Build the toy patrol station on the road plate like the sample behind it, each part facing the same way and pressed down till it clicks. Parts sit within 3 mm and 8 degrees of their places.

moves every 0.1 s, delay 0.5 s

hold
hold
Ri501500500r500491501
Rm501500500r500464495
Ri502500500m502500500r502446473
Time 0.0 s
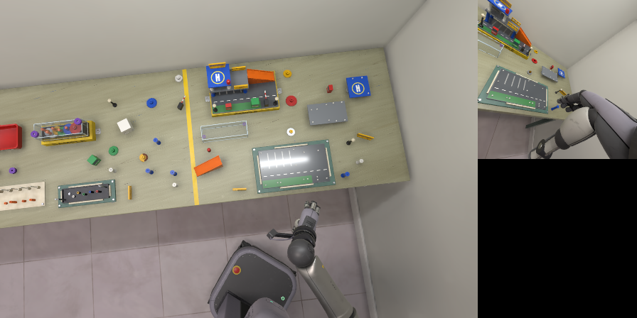C581 R546759246500600500551500586080t513490603i518589604m503590605r489590602e573733163

Rr502456456
Rr502479460
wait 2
Rr500500497
B500502501
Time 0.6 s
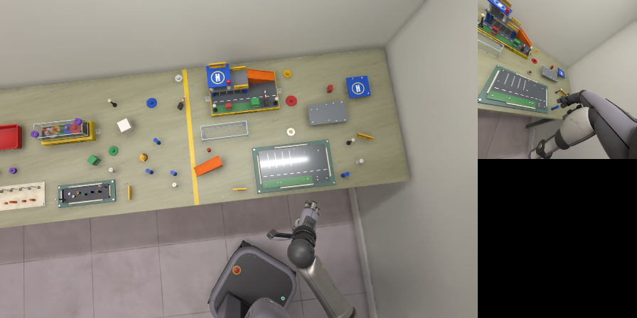C581 R546759246500600500551500586080t513490603i519589604m505590605r490544588e573733163

B502509503
B503518505
B505527508
R497500502 B506535510
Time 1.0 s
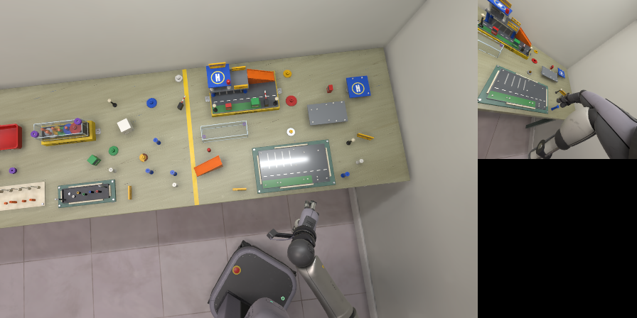C581 R546759246500600500551500586080t513489603i520589604m505590605r491534557e573733163

B507542512
B508549515
B510554517
B510559518
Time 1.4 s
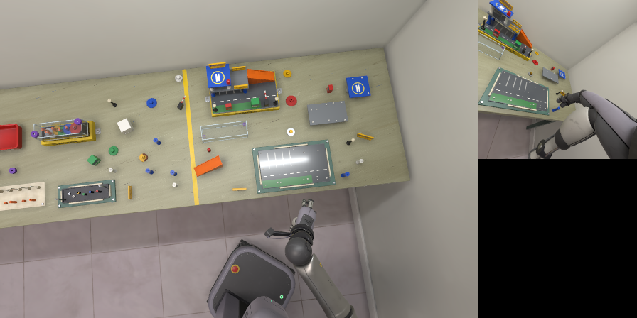C581 R543759248500600500550500587080t513489603i520589604m505590605r491534556e570733166

B510563519
B511566520
B511567520
B511568520
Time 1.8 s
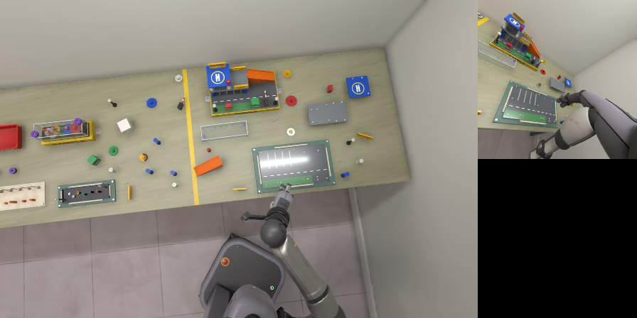C581 R524759261500600500547500588080t513489603i520589604m505590605r491534556e555733179

B511567520
B511565520
B511561519
B510557517
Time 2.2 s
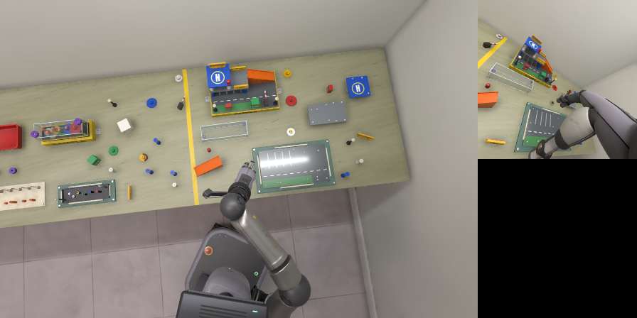C581 R495759279500600500541500591080t513489603i520589604m505590605r491534556e531733199

B509552516
B508547514
B507540512
B505531509
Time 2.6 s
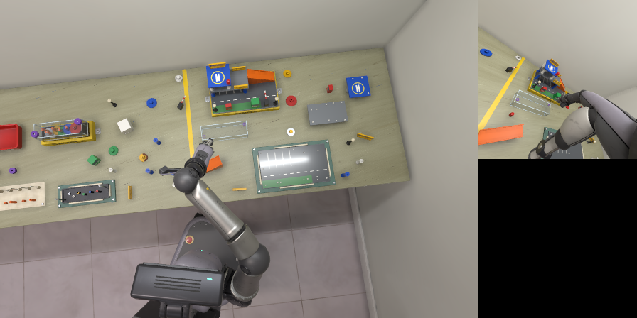C581 R462759297500600500536500593080t513489603i520589604m505590605r491534556e503733219

B504523507
B503515505
hold
R501500499 B500501500
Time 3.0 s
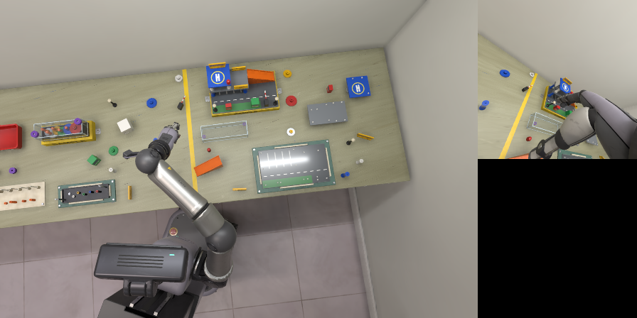C581 R433759311500600500531500595080t513489603i520589604m505590605r491534556e477733236

hold
B500502501
B500504501
B501505501
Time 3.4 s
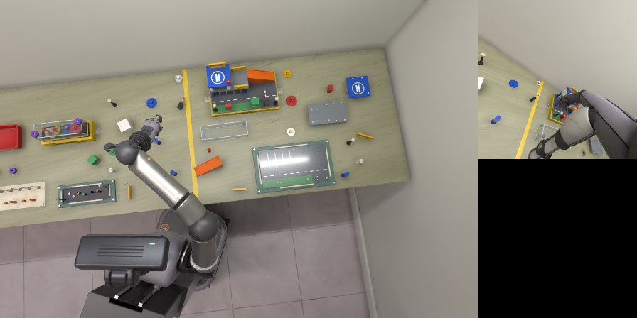C581 R423759315500600500529500596080t513489603i520589604m505590605r491534556e470733241

B501505501
B501505502
B501506502
B502507502
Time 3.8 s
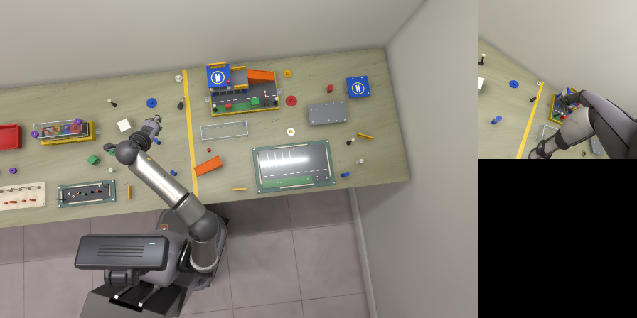C581 R423759315500600500529500596080t513489603i520589604m505590605r491534556e470733241

B502508502
B501509503
B501509503
B502509503
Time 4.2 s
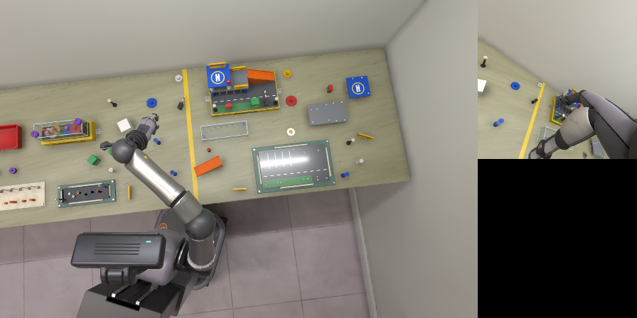C581 R421759316500600500528500596080t513489603i520589604m505590605r491534556e467733242

B502509503
B502510503
B502510503
B502510503
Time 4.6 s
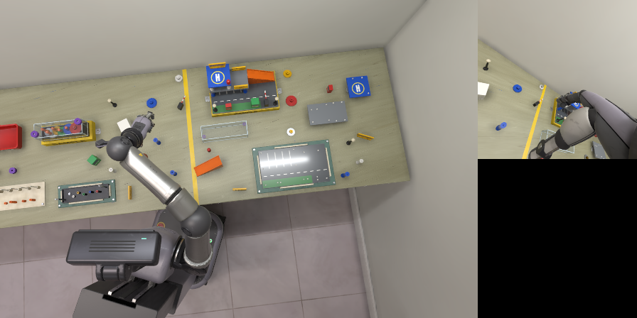C581 R417760318500600500528500596080t513489603i520589604m505590605r491534556e464733244

B502511503
B502511503
B501510503
B501510503
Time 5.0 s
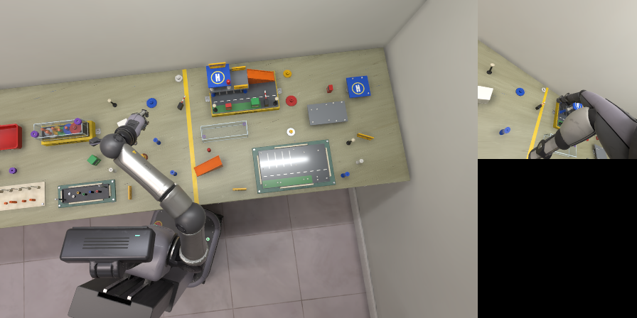C581 R411759320500600500527500596080t513489603i520589604m505590605r491534556e459733247

B502510503
B502510503
B502509503
B502509503
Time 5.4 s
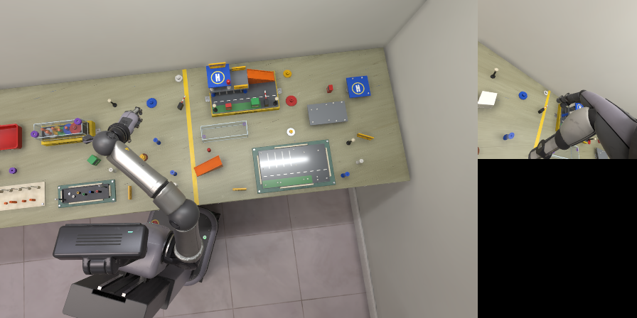C581 R407759322500600500526500597080t513489603i520589604m505590605r491534556e455733249

B501508502
B501507502
B501507502
B501507502
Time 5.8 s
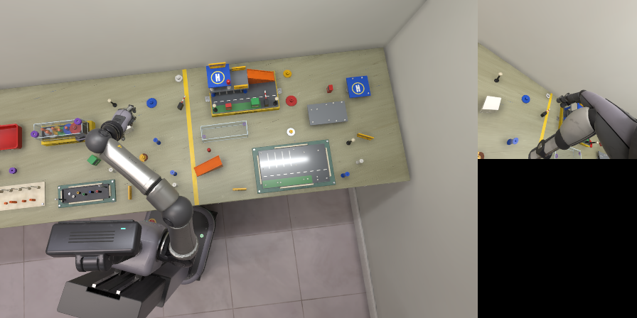C581 R401759324500600500525500597080t513489603i520589604m505590605r491534556e451733251

B501506502
B501504502
B501503501
B501503501
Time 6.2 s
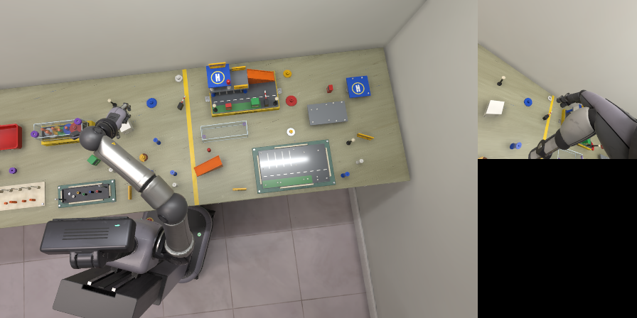C581 R397759325500600500524500597080t513489603i520589604m505590605r491534556e446733253

hold
B500501500
hold
hold
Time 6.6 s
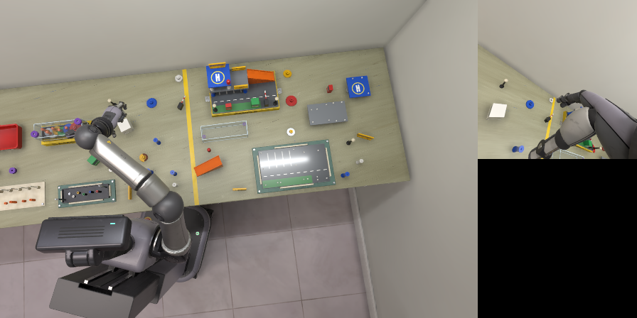C581 R394760326500600500524500597080t513489603i520589604m505590605r491534556e444733254

hold
hold
hold
hold
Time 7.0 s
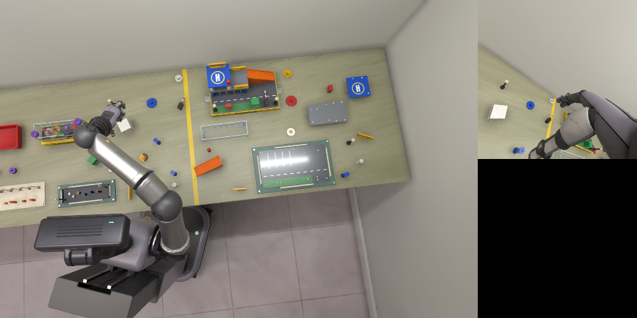C581 R393759327500600500524500597080t513489603i520589604m505590605r491534556e443733255

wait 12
R503509499t500502501i500496501m500498500
R508520497t500511501i500487501m500489500
R514534496500501500500t500511501i500486501m500488500
R518543495t500513500i500488500m500488500
R520549494500502500500t500511500i500490500m500488500e525504498
R520552494t500513500i500489500m500488500e524505499
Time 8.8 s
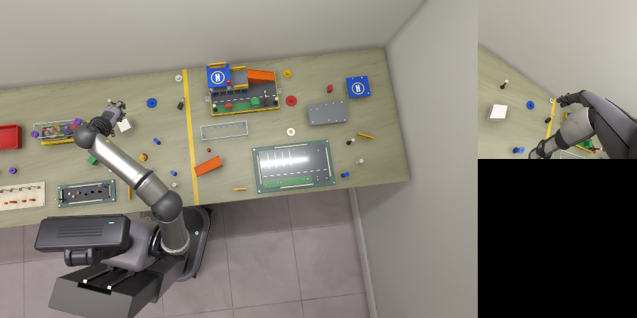C581 R393760327500600500523500597080t513490603i520588605m505589605r491534556e444733255

R520554494500502500500t500513500i500489500m500488500e522506500
R520554494t500507500i500498500m500498500e518506501
R519552494t501523495i499490498m500490497r500500498e515506502
R517548495499501500500t500503500i500498500m500496500r501500500e511506503
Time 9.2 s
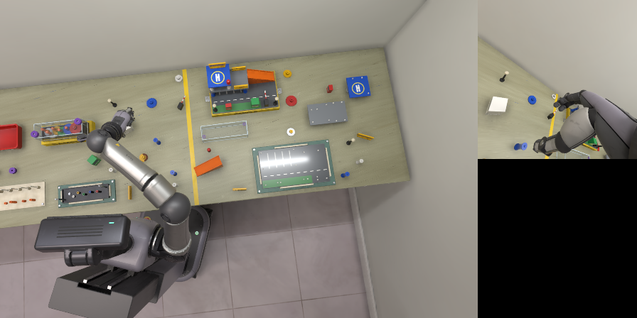C581 R398772325500600500524500597059t513503604i520573606m505576605r491534556e449733253

R513540496t501516496i499488498m500489498r500500499e507505504
R508532497500501500500t499492502i501502501m500501502r500500501e503504505
R504522498m500502501
R501514499
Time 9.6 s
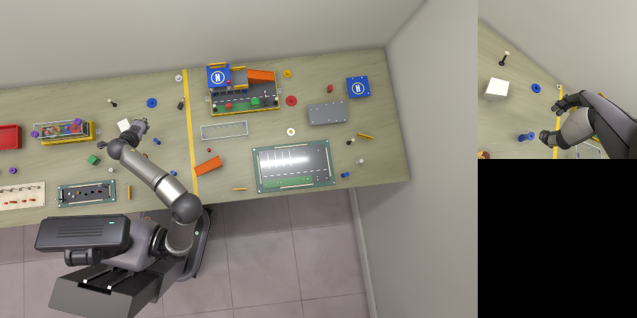C581 R407794323500600500526500596033t513518604i520563605m505565605r491534555e459736253

R499507500
hold
hold
hold
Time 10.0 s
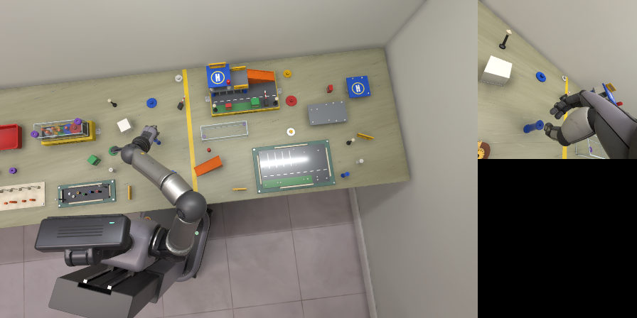C581 R411806322500600500527500596025t512522604i520559605m505560605r492534555e461737254

hold
hold
hold
R499499500
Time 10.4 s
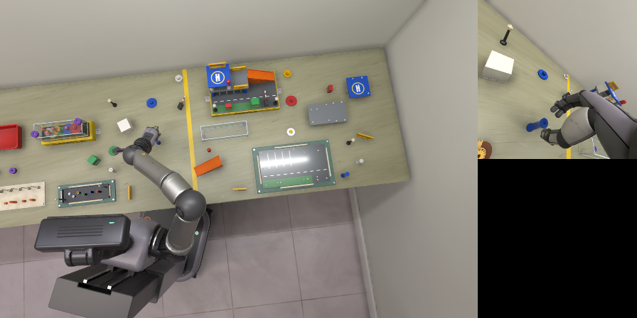C581 R410808322500600500528500596031t512518605i520561606m505561605r492534555e460737255

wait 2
R500504500
R500510500
R501517500
R500520500t501506500i500494500m500495500
R500519500t501507500i500493500
R499515500i500493500m500495500
R500509500t500505500i500493500m500494500
Rt500505500i500493500m500495500
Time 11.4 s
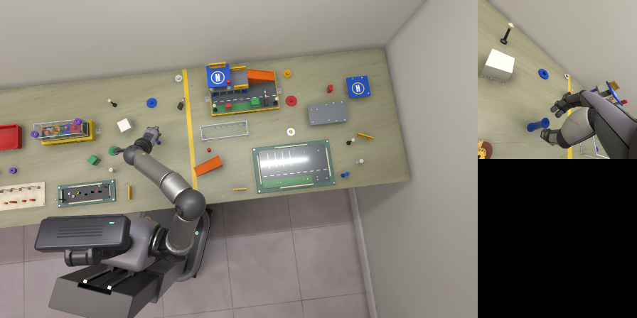C581 R411811322500600500528500596031t512518605i520561606m505561605r492534555e460738256

Rt500505500i500493500m500494500
Rt500505500i500493500m500494500
Rt500502500m500494500
Ri499497498m500498499
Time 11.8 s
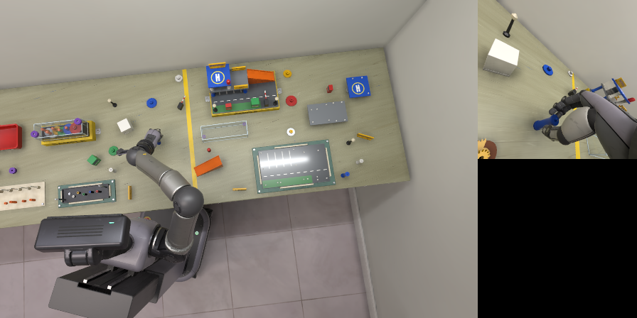C581 R411817322500600500528500596017t513525605i520553606m505555606r492534555e458739258

Rt500507498i498495498m500498498
Rt501513496i498495498m500497498r500500498
Rt502515495i498493498m500495498
R499497500r500500497
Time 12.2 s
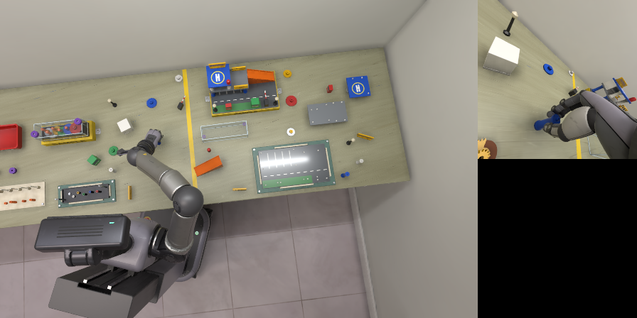C581 R411817322500600500528500596008t513528605i521547607m505550606r492534555e458739258

R499487500i498492497m500493497e505499497
R501473500r500500498e509497491
R507457499500499499500m499493497r500500498e516495483
R515446498500497499500e522496476
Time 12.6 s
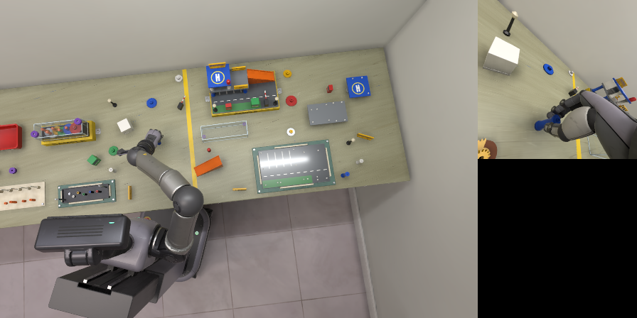C581 R411817322500600500528500596006t512529605i520546606m505549605r492534555e458739258

R528445496500494500500i499493497r500500498e533500472
R540451495500491500500e542506470
R552464494500489500500m500494497r500501498e549515469
R560477494500487499500e552523469
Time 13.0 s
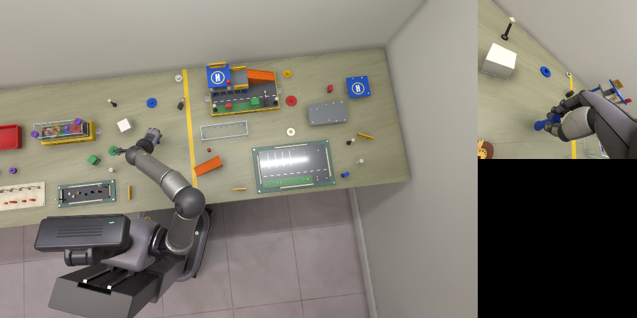C581 R412809322500600500527500596006t512529605i520546606m506549605r492534552e461738255

R564489493500486499500e552531469
R566496493501486499500i498494498r500501498e549536469
R566500493501486499500e544540470
R566501493501486499500e537542472
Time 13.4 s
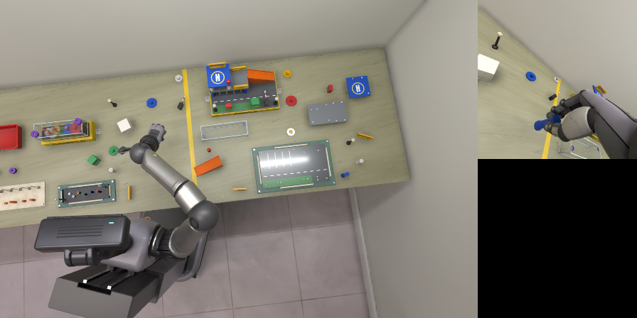C581 R424792320500600500518500598005t513529605i521545606m505549605r492534550e475739245

R566501493500486499500e531541474
R567502493500486499500e524539477
R567502493500486499500e519535480
R566501493501485499500e514531484
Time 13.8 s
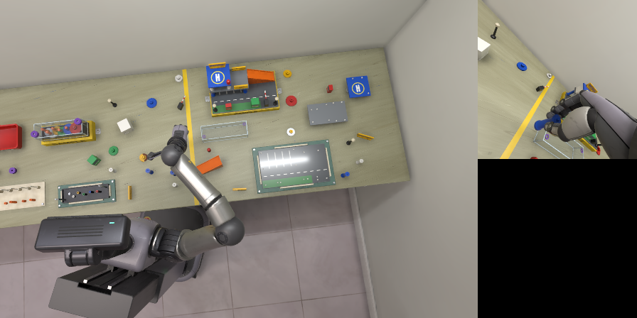C581 R448789318500600501501499600005t513529605i521545606m505549605r492535547e493752233

R566501493501485499500e510524489
R566502493501486499500e507519493
R566506493500486499500e505514498
R565511493501486499500
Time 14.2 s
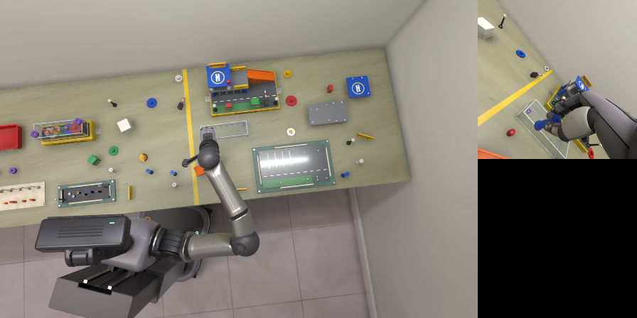C581 R473790315500600502483498599005t513529605i521545606m505549605r492535547e502766224

R560521494501487499500
R552531495501489499500
R536537496500492498500
R520538498500495498500
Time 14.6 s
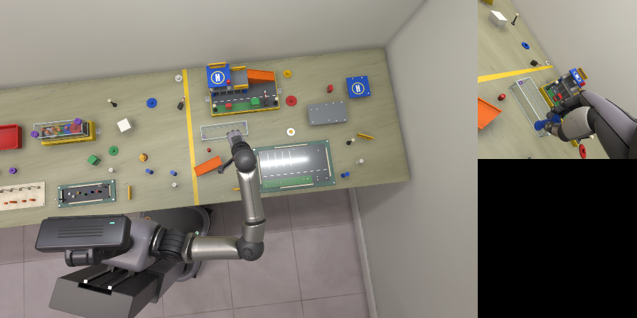C581 R497791312500600503466497594005t513529605i521545606m505549605r492535547e505774221

R508530499
R502521499
R499512500500500500500
R499507500
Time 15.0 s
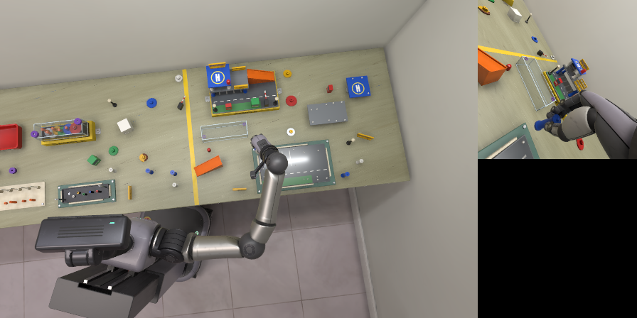C581 R516801310500600504453497588005t513529605i521545606m505549605r492535547e506778222

R499503500
hold
hold
hold
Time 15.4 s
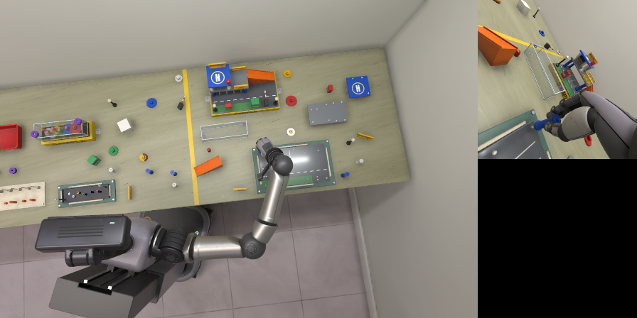C581 R518809310501600504451497587005t513529605i521545606m505549605r492535547e507780221

R499501499499500500500
R499503498498500501500
R499506498
R499506499
R500505499
R500503500
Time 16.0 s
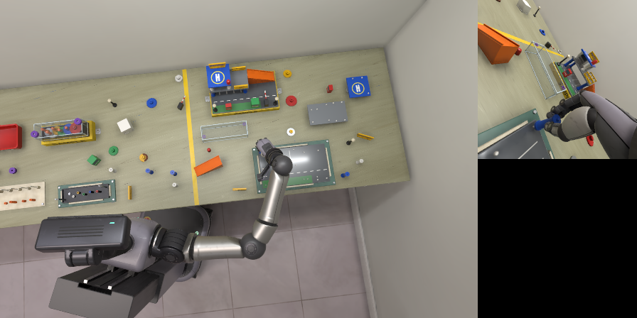C581 R518811310501600504452497587005t513529605i521545606m505549605r492535547e507781221

R499501500
hold
hold
hold
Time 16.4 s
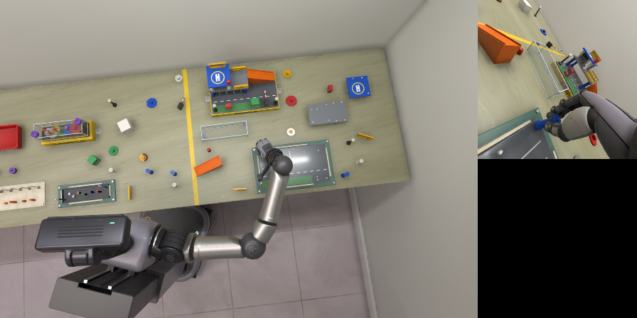C581 R518813310500600502452498587005t513529605i521545606m505549605r492535547e507781221

Rt501506498i499497499m500497499
R499499500t500499500i500499500m500499500
R499498500t500499500i500502500m500502500
R499496500t500498500i500503500m500503500
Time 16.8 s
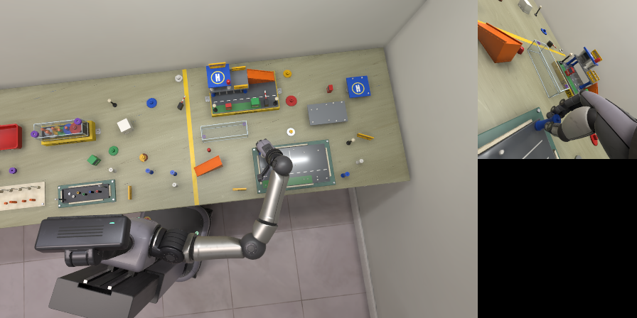C581 R518813309500600502452498587005t513529605i521545606m505549605r492535547e507781221

R499490500499500499500t500497500i500504500m500504500
R500484501498500499500t500493500i500511500m500508500r500499502
R500483501t500493500i499511500r500499504
R500486501t500506500i499498500m500495500r500499508
Rt500508500i499492500m500495500r500499507
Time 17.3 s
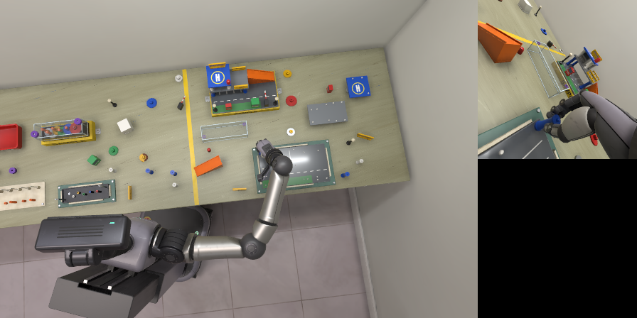C581 R518813309500600502452498587008t512527605i521546606m505550606r492535547e507781221

R499498500i500492499m500494500
Rt500503499
R499502500t501506498i499496498m500496498r500500499
Rt500502500i500499500m500496500r500501500
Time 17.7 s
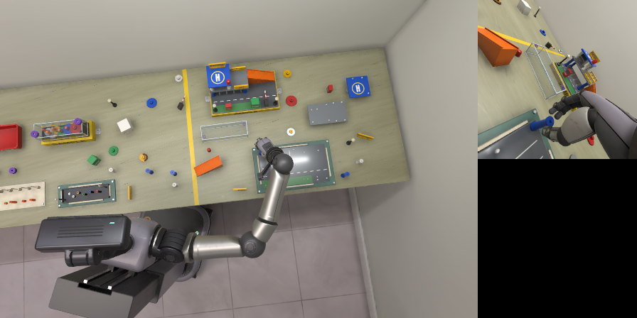C581 R519808310500600500452500587022t512522605i520556606m505557606r492534551e507779223

R499502500t500503499i500499499m500498499r500500499
R499505500t500505498i500498499m500498499r500500499
R500509499t500499500i500501500m500499500r500500501
R501511499i500502501r500500501
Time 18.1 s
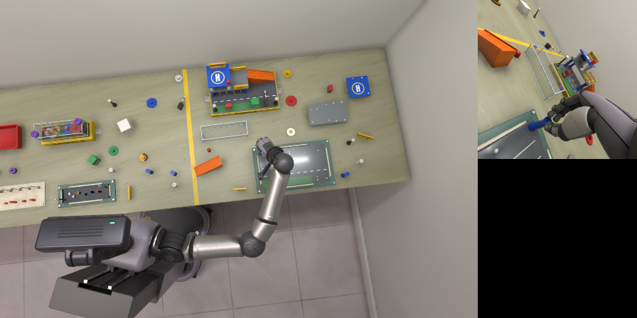C581 R519808310500600500452500588007t513530604i520548605m505551606r492534556e507778223

R502514499t500496502
R503515499m500502502
R503516500i501505502m501503502
Rt500497501m501504502
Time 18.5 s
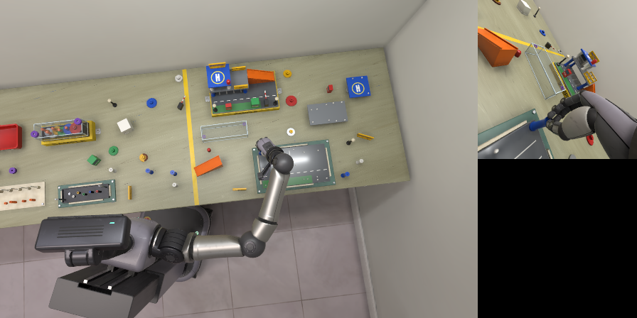C581 R519809310500600501452500588000t513534603i519545604m505547604r492534555e507779223

Rt500496501i501506503m501504503
Ri502507503m501505503
Ri502508503
Rt500496501i502509503m500506503
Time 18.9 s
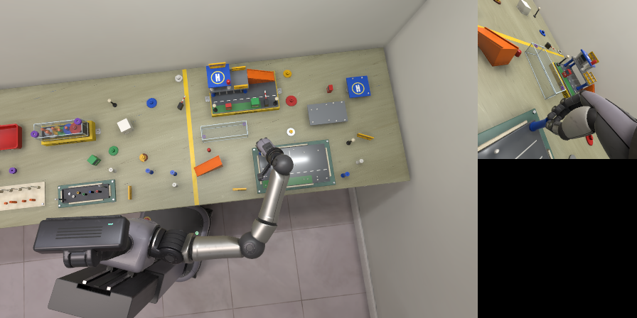C581 R519809310501600502452498587000t513533604i519544603m505545604r492534556e507779223

R502516500t500495501i502510503m500507503
R501510500i502511504
R499504500t500490502i502516504m500512504
R499501501t500484501i502523503m500519503
R498501501t500491500i502525502m500519502
R498501502t500497499i501522501m500516501
R498496501t500502499i500499499m500502499
R498485500i499490499m500494499
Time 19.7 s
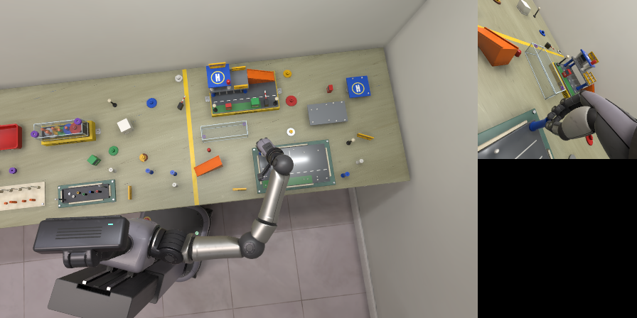C581 R519809309500600501452499588005t513528605i519545605m505547605r492534556e507779223

R495474502500499500500i499489499m500492499
R483465509500497500500i499494499m500494499
R469463517500494500500
R456471525500491500500e491482524
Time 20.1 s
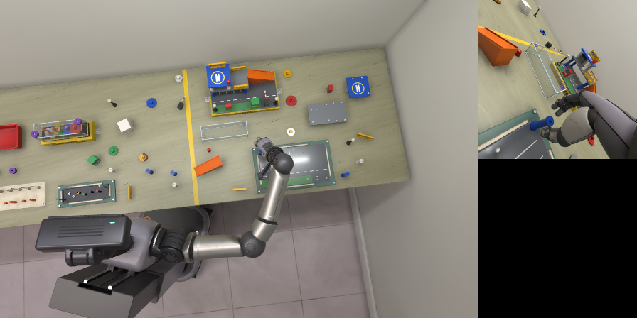C581 R519809310500600500452500588035t513520605i521569607m505566607r492534556e507779223

R448481530500489500500t500496500i500504500m500504500
R444493532500489500500
R443499533500489500500
R443502533500489500500
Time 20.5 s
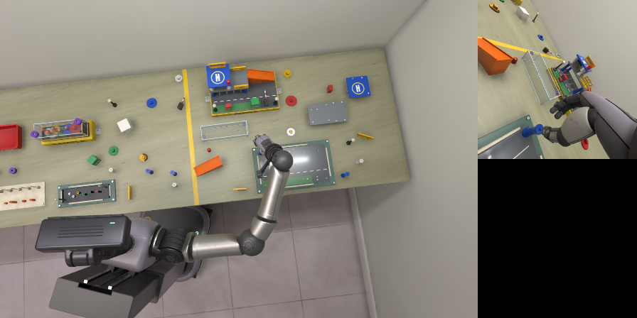C581 R514798313500600500449500586023t513522604i520557605m505557605r492534556e505773227

R443504533500488500500
R443504532501488500500
R442504532501488501500
R442503532500489501500e476498539
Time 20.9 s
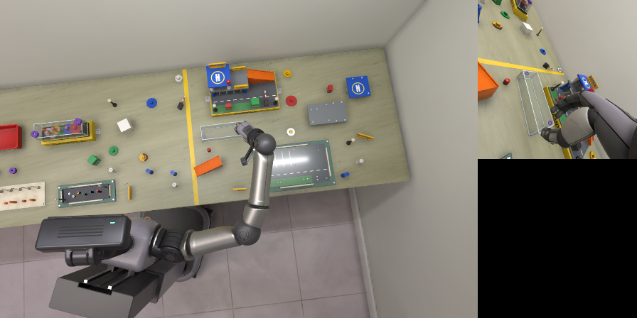C581 R495794324501600500438500578030t513518604i520561605m505561605r492534556e501768237

R442504533500489500500
R443505533500489500500
R443506532501489500500
R444510531501489500500
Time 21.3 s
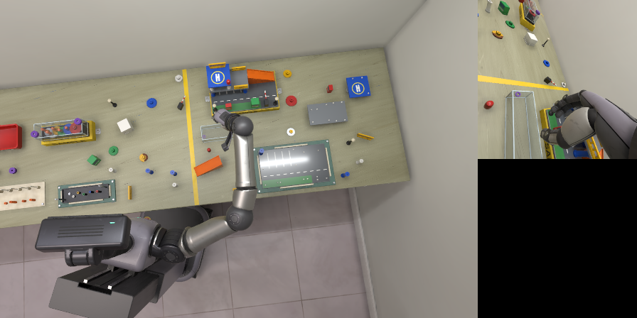C581 R475795336500600500427500568031t513518604i520561605m505561605r492534556e494764249

R445515531501489500500
R450525528500490500500
R458534523500492500500
R472538515501494500500
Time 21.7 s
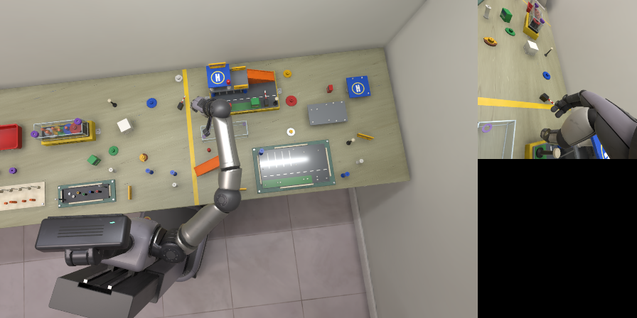C581 R457797347500600500419501559031t513518604i520561605m505561605r492534556e486763261

R484534508
R493526503
R497517500500500500500
R499509500
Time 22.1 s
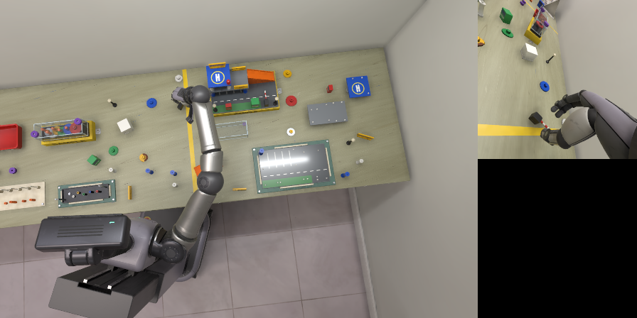C581 R437806359500600499411501546031t513518604i520561605m505561605r492534556e469769278

R500503499
hold
hold
hold
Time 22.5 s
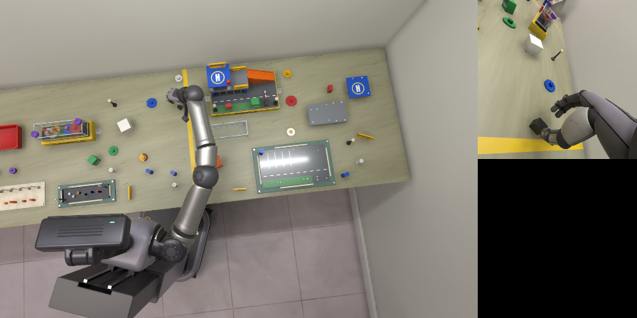C581 R433816361500600500410500544031t513518604i520561605m505561605r492534556e467774280

hold
R499507500
R500514500t500505500i500495500m500496500
R500518500t500506500m500495500
R500516499i500495500m500495500
R499511499t500505500i500494500m500495500
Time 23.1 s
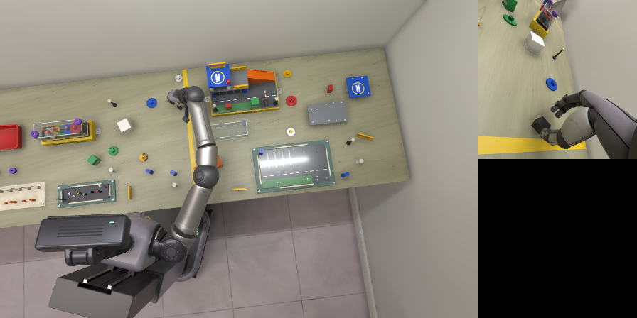C581 R433817361500600500410500544031t513518604i520561605m505561605r492534556e467774281

Rt500504500i500494500m500495500
Rt500504500i500494500m500495500
R499499499500499500500t500504500i500494500m500495500
R499499499t500501500i500498500m500499500
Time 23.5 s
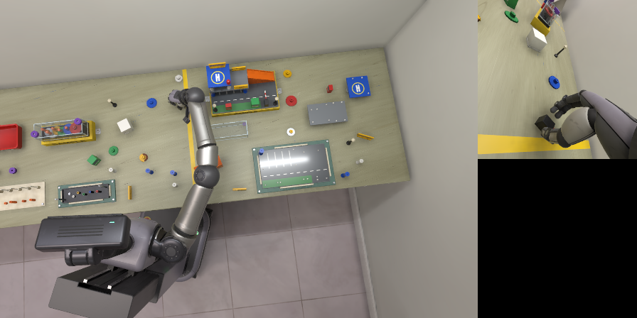C581 R433822361500600500410500544023t513522604i520557605m505557605r492534556e468776281

Rt500505499i500497499m500498499r500500499
Rt501510497i499496498m500497498r500500498
R499498499t501513496i499495498m500495498
R500488496500499500500r500500497
